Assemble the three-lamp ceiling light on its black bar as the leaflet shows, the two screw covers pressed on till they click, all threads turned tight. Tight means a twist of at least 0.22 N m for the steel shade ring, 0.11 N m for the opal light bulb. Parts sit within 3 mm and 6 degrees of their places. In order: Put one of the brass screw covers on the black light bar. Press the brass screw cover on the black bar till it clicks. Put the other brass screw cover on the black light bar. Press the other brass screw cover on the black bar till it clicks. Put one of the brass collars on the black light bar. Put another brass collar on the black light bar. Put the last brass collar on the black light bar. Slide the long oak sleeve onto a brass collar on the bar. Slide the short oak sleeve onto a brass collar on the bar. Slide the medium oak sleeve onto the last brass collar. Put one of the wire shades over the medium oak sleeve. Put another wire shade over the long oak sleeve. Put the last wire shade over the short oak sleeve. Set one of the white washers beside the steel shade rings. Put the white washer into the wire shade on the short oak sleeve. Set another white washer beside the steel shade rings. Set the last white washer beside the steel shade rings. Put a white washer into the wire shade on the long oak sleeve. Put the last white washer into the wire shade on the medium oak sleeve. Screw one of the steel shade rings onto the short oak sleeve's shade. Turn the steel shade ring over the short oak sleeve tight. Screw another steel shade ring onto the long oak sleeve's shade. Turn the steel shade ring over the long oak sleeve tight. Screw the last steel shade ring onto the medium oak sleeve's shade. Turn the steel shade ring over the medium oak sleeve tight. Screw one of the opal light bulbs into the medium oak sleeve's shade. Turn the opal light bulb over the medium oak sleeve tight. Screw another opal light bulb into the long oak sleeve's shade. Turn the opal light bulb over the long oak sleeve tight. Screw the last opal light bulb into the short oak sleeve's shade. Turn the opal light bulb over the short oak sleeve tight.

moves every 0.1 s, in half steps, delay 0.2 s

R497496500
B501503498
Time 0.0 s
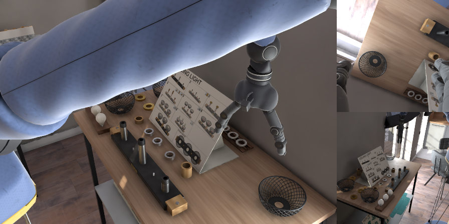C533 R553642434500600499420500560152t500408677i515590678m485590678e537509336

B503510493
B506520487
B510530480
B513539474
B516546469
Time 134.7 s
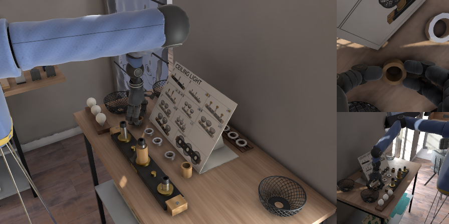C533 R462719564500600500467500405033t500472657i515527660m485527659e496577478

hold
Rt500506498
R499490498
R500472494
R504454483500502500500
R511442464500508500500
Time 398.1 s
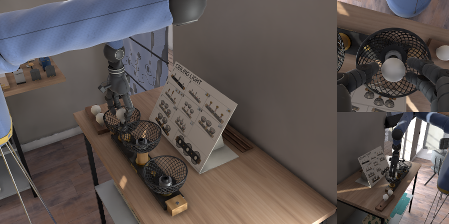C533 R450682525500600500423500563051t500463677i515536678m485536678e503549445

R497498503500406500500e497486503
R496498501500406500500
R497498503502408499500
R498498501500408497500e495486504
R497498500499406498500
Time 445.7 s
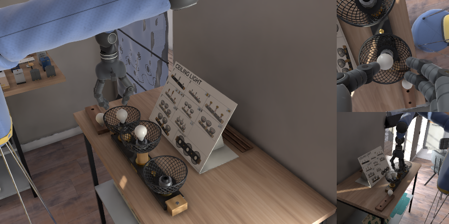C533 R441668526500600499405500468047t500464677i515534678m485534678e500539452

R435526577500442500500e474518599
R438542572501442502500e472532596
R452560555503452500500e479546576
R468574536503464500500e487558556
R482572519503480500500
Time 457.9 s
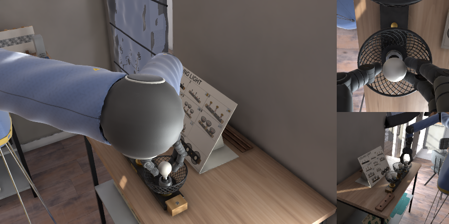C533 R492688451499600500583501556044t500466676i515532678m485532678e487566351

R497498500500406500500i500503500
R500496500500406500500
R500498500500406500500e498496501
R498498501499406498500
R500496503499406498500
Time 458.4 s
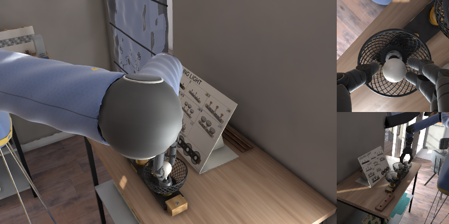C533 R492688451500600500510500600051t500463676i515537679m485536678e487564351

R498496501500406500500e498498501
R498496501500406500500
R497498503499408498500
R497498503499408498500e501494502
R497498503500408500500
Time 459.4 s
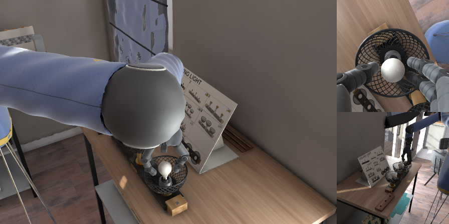C533 R493688452500600500402500478051t500463676i515537679m485536678e488562353

R497496503500408500500
R496498501500408500500e497500497
R496498501500406500500
R496498501500406500500e499496498
R496496501500406497500
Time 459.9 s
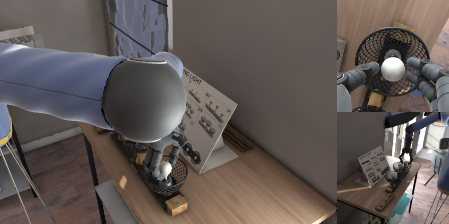C533 R493688452500600500448500414051t500463676i515537679m485536678e488560354

R496496501500408497500
R496498501500408500500t500503500i500496500m500496500e498496501
R496496501500408500500i500497499m500497499
R496496501500408500500i500496500m500497500
R496498501500406500500t500505500i500494500m500495500e499496498
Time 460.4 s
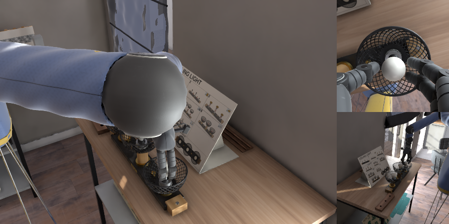C533 R492688452500600500534500406047t500464676i515534678m485534678e488558354

R494498500499406498500i500495500
R496496501499414498500t500505500i500495500m500495500
R497496500500448500500t500505500i500499500m500495500
R497496500500482500500t500505500m500499500
Rt500501499i500497499m500498499
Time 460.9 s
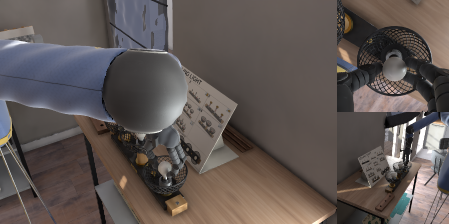C533 R492688452500600500590500456038t500470677i515531679m485529678e488557355

R497498503500500500500t500504498i500494498m500496498
Rt500507498i500491498m500493498
R496496501500506500500t500508498m500493498
R497496503500540500500i500492498e499500498
R497496503500576500500
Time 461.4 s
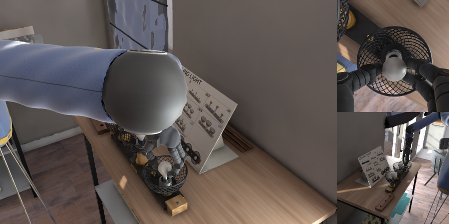C533 R492688452500600500590500456035t500471676i515530678m485528678e488557355

R497496503500592500500e498508494
R497496503500594500500t500508498
R498496501500592500500e498508494
R498496501500592500500
R498496501500594500500e498508494
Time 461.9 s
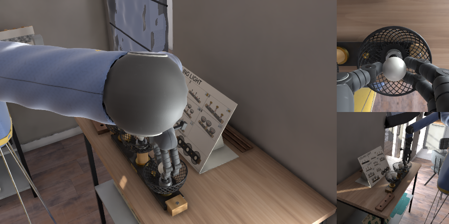C533 R492688452500600500529500404035t500471676i515529678m485528678e488558355

R497496500500594500500
R497496500500594500500e498506494
R497496500500592500500
R497496500500592500500
R496496498500592500500e497508497
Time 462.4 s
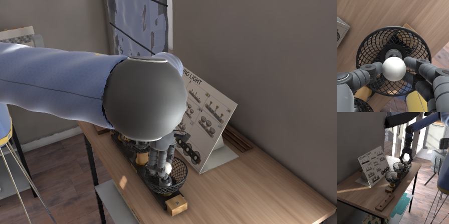C533 R493688453500600501436500423035t500471676i515529678m485528678e488560354

R496496498498594501500
R497496500498594501500
R496496498500594500500e496508493
R496496498500592500500
R496496498500594500500e497506497
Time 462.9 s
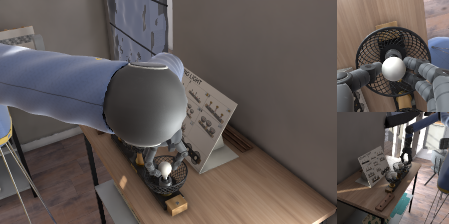C533 R493688452500600500400500493035t500470677i515528678m485527678e488562353

R496496498500594500500
R495496497501592502500
R495496497500592503500e496506493
R493496498500594503500
R493496498500594500500e496506493
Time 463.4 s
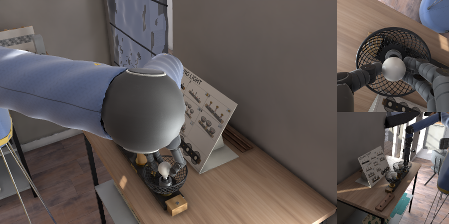C533 R493688452500600500432500573035t500470677i515529678m485527678e487563352

R493496498500594500500
R492496499501592502500
R493496501501592502500e495508491
R493496501500592500500
R491496502500592500500e498506494
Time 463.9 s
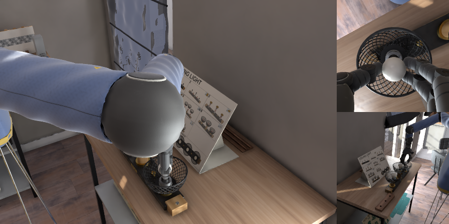C533 R493689451500600500515500599035t500471676i515529678m485528678e487565352

R491496502501594502500e496504493
R493496501501594502500e495504491
R494496502502586499500t500506498i500495499m500496499
R494496502502552499500t500502500i500498500m500498500
R494496502t500499500i500501500m500501500
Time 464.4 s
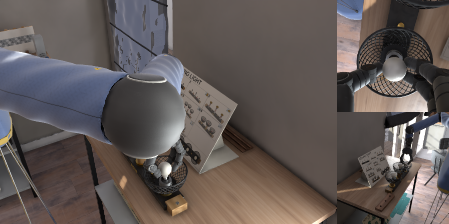C533 R492689451500600500588500548035t500471676i515530678m485528678e487566351

R495496504500502500500t500497500i500502500m500502500
R495496504500494500500t500496500i500503500m500503500
R497496503500460500500t500495500i500504500m500503500
R497496500499424498500t500494500m500505500e499498498
R499498498499408498500m500505500
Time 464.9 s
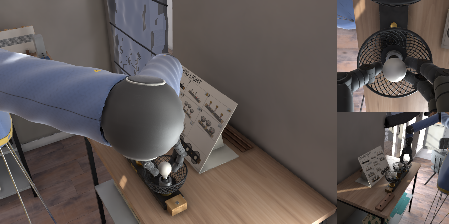C533 R492688452500600500583500556043t500467677i515533679m485532678e487566351

R500498500500406500500m500503500e497494497
R500496500500408500500
R498496501500406500500
R498498501500408500500e499498498
R498498501499406498500
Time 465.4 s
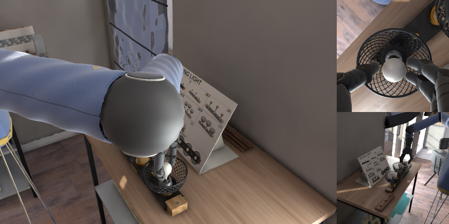C533 R492688452500600500509500600051t500463677i515535679m485536678e487565352

R498496501499406498500e500496500
R498496501500408500500
R498496501500408500500e497496497
R497498503500408500500
R497496503499406498500e500494497
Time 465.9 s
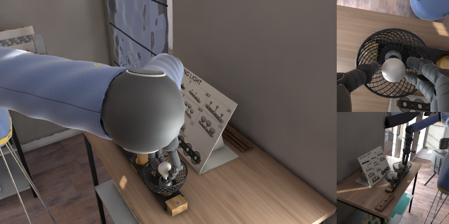C533 R493689452500600500428500569051t500463677i515535679m485536678e487563352

R497496503499406498500
R497498503500408500500
R497498503500408500500e498496494
R498496501502408499500
R497496503500408500500
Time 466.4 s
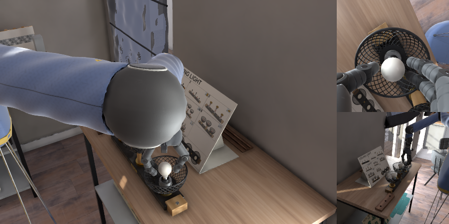C533 R493689452500600500401500486051t500463677i515535679m485536678e488562353

R496496501499406498500e500498500
R496498501500406497500
R495498504500408500500e499494498
R494496502500408500500
R496496501500408500500e497494497
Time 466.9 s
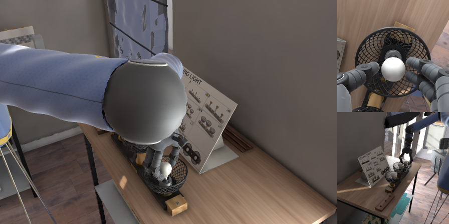C533 R493689453500600500456500410051t500463677i515535679m485536678e488560354

R496496501500406500500
R496496501499408498500t500503500i500497500m500496500
R494498500499408498500i500496499m500497499e499496496
R494498500500406500500t500503500i500497500m500497500
R496498501500406500500t500505500i500494500m500495500e498496494
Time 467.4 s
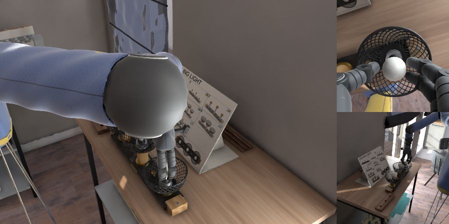C533 R492688452500600500534500406047t500464677i515534679m485534678e488558355

R497498500500408500500t500505500i500495500
R497496500500414500500t500505500i500494500m500495500e497496497
R496496501500446500500t500505500i500499499m500495500
R496496501t500501500i500498499m500499500
Rt500503499i500495498m500497499
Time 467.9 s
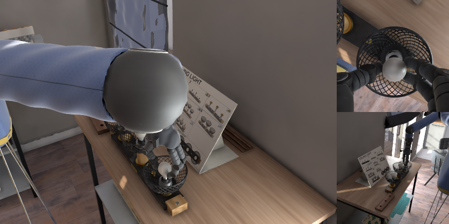C533 R492689452500600500590500457037t500470677i515530679m485530678e488557355

Rt500506498i500492498m500494498
Rt500506498m500495498
Rm500495499
R497496503500520500500
R497496503500558500500
R497496503500586500500m500494499e498506494
R497496503500594500500t500507498i500492498
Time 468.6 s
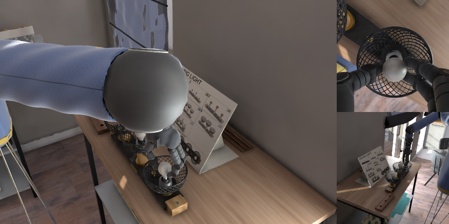C533 R492689452499600500585501447036t500471676i515529678m485529678e488558355

R497496503500592500500t500508498m500493498
R497496503500594500500i500491498e498508494
R498496501500594500500
R497496503500592500500e499506498
R496496501500594500500i500492498
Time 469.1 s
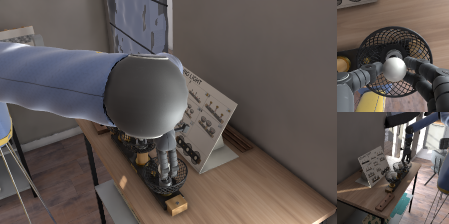C533 R492689453499600500511500401035t500471676i515529678m485528678e488559355

R497496500500594500500
R497496500500594500500e498508494
R497496500500592500500
R496496501500594500500
R497496500500594500500e497508497
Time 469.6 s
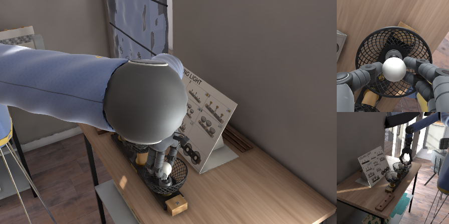C533 R493689453500600500430500429035t500471677i515529678m485528678e488561354

R497496500500594500500
R496496501500594500500e498506494
R496496498500592500500
R496496498500592503500
R494496500501592502500e496508495
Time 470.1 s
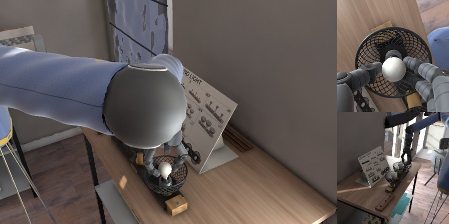C533 R493689452501600500401501511035t500470677i515528678m485527678e488562353

R494496500500594500500
R494496500500594500500e498504494
R494496500501594502500
R494496500501594502500
R494496500501592502500e495506491
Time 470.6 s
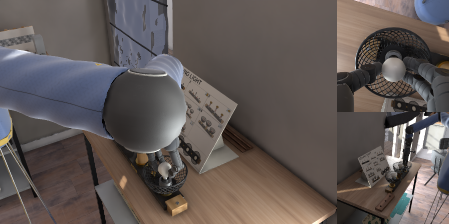C533 R493689452500600500446500584035t500470677i515528678m485527678e488564352

R493496501500592500500
R493496501500594500500
R494496502501594502500e495508491
R493496501503592500500
R494496502502592499500
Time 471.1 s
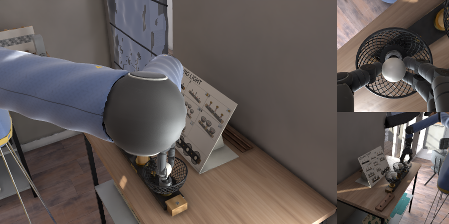C533 R493689451500600499533500594035t500470677i515528678m485528678e487565352

R494496502500594500500e498504491
R494496502500572500500t500504499i500496499m500497499
R494496502500532500500t500499500i500499500m500499500
Rt500498500i500501500m500501500
R497496503502500499500t500497500i500502500m500502500
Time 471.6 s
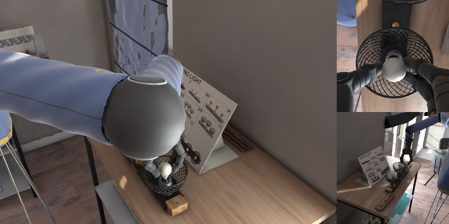C533 R492689452500600500589500545036t500470677i515529678m485529678e487566352

R496496501500478500500t500496500i500504500m500504500
R496496501500440500500t500494500i500506500m500506500
R498496501500414500500m500507500e497494497
R499498498499406498500m500504500
R500496500499408498500m500501500
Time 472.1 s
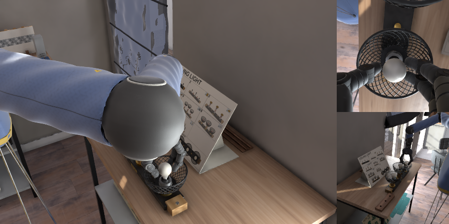C533 R492689452499600500566500575049t500464677i515535679m485535678e487566352

R498496501500408500500e498496494
R498496501500408500500
R498498501500406500500
R498498501500406500500e497498497
R500496500499406498500
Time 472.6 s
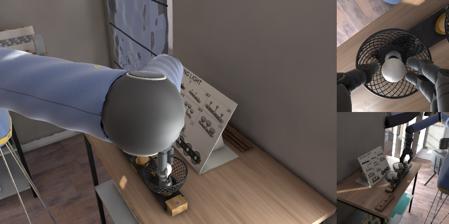C533 R492689452500600500491500600051t500463677i515536679m485536678e487565352

R498496501499406498500e500496500
R497496503500408500500
R497496503500408500500e499494498
R498498501500406500500
R498496501500406497500
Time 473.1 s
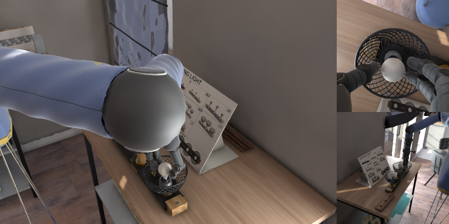C533 R493689452499600500412500548051t500463677i515536679m485536678e488563353

R497496503500408497500e499496498
R497496503500408500500
R497498503500408500500e499494498
R496498501500408500500
R497496503499408498500
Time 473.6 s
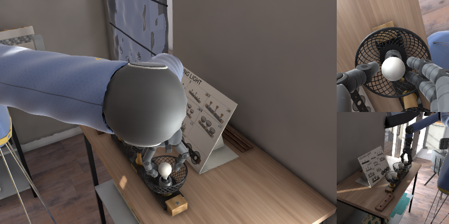C533 R493689452500600500405500469051t500462677i515536679m485536678e488561354

R496496501499408498500e500496500
R494496502500406500500
R494496502500406500500e498496494
R496498501500408500500
R496496501500408500500e497496497
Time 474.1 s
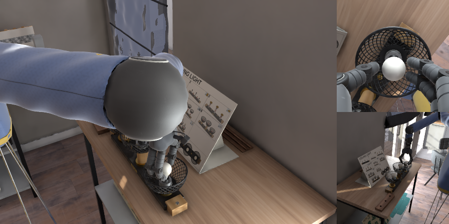C533 R492689453500600500465500406051t500462677i515536679m485536678e488560355

R496496501500406500500t500502500i500498500m500498500
R496496501500406497500t500505499i500495499m500496499e497496497
R496498501500408497500t500505500i500494500m500495500
R496498501500408500500t500505500i500494500m500495500e498496494
R496498498498406501500t500504500i500495500m500496500
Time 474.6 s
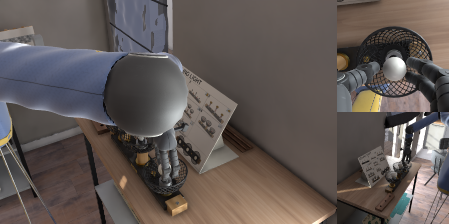C533 R492689453500600500551500414046t500465676i515533678m485534678e488558355

R496496498500428500500t500505500i500500499m500495500
R496496501500466500500t500505500i500501499m500501500
Rt500501500i500498499m500499500
Rt500502499i500494499m500497499
Rt500505498i500491498m500493498
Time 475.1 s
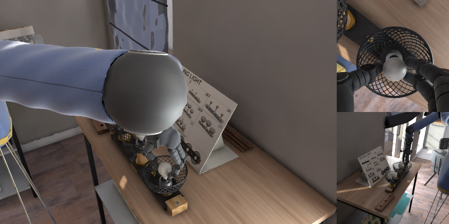C533 R492689452500600500591500458038t500471677i515532678m485531678e488557355

Rt500508497i500490498m500491498
R497496500500506500500t500509497i500490498m500491498
R497496503500540500500t500511497i500489498m500490498e499498498
R497496503500576500500
R497496503500590500500
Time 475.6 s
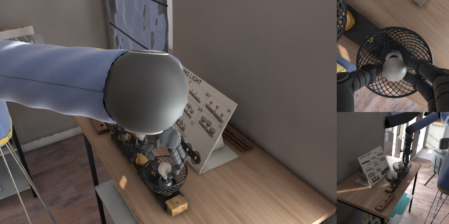C533 R492689452500600500580500439036t500471676i515529678m485529678e488557355

R498496501500592500500m500490497e498510494
R498496501500594500500
R497496503500594500500e498510494
R498496501500594500500
R498496501500592500500e498506494
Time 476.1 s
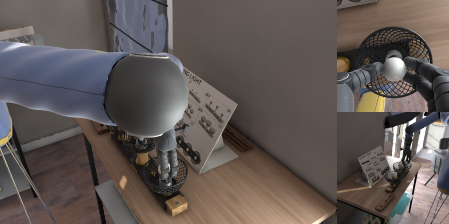C533 R493689453500600500503500400035t500471676i515529678m485529678e488559355

R497496500500592500500
R497496500500594500500
R497496500500594500500e498506494
R497496500500594500500
R497496500500594500500
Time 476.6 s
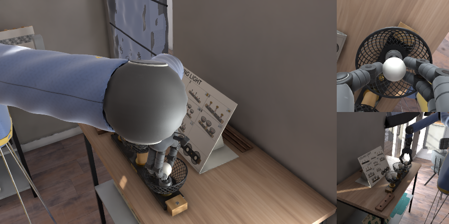C533 R493689452500600500430500429035t500471676i515529678m485529678e488561354

R497496500500594500500e496510493
R497496500500590500500
R496496501500574500500e498506494
R496496501501558502500
R496496501501550502500
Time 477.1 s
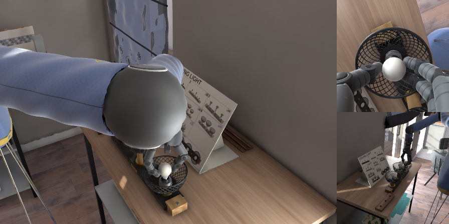C533 R493689452501600500400501505035t500470676i515528678m485528678e488562353

R496496498500550500500e497502497
R494496500500550500500
R496496501500546500500
R496496501500536500500
R497496500500498500500t500513496i500493498m500492498
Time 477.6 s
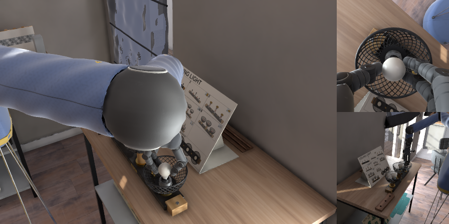C533 R493689452500600500415501552035t500470677i515527678m485528678e488563353

hold
hold
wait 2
Rt500511496i500493498m500493498
Rt500505498i500497499m500497499
Rt500499500i500501500m500501500
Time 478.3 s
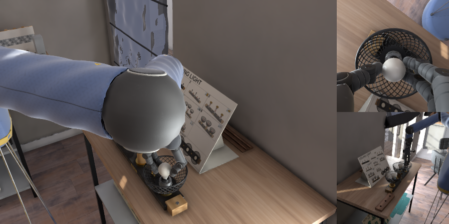C533 R493689452500600500413500549038t500469676i515529678m485530678e488564352

Rt500498500i500502500m500502500
Rt500497500i500503500m500503500
hold
Ri500502500
Rt500499500i500502500
Rt500498500i500503500m500501500
R496480501t500490500i500511500m500510500
R496458501t500490500
R496436501e488476484
R497420500m500504500e487468488
